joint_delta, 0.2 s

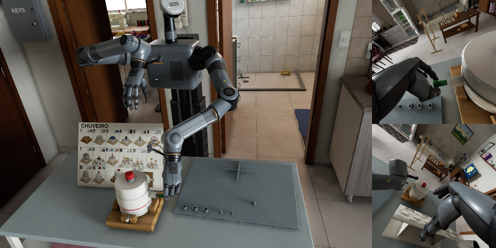R joints 93 48 -59 103 -111 94 -108, 505 24 1231, 0 0 -100, 100 0 0, 96, tips 17 -13 122, 29 106 123, 6 107 125, -18 107 121. L joints 52 42 -59 74 37 -60 80, 736 214 946, 4 -19 -98, -89 -46 6, 7, tips 17 -31 123, 25 -64 124, 6 -45 63, -14 -43 56. Torso joints 745. Camera 1485 629 1717, -81 -33 -48, -34 94 -8

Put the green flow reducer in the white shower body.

L503496498497502500493493t503488496i499511497m500500500r500500500
